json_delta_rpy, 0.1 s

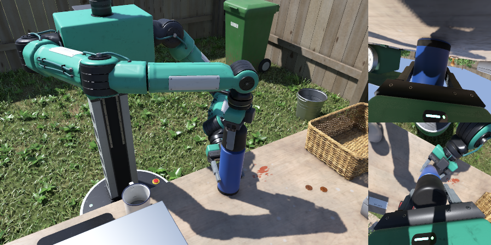R 610 225 1107, 0 0 -100, -57 82 1, 72. L 613 223 945, 90 -26 -34, 28 96 1, 73. Camera 1148 -236 1647, -73 38 -57, 47 88 0

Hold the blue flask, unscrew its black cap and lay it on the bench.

{"right": {"position": {"x": 0.0, "y": -0.5, "z": 0.3}, "rotation": {"roll": 0.0, "pitch": 0.0, "yaw": 3.6}, "grip": 0.57}, "left": {"position": {"x": 0.0, "y": 0.1, "z": 0.0}, "rotation": {"roll": 0.0, "pitch": -0.1, "yaw": -0.4}, "grip": 0.57}}
